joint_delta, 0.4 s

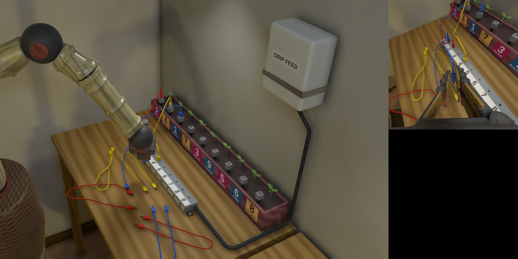R joints 11 17 38 92 61 49 49, 600 78 143, 16 64 -76, 96 -29 -4, 11. Torso joints 261. Base. Camera 344 -1210 1141, 28 78 -56, 95 -31 3

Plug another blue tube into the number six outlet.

R615534653474905678191489 B500500500
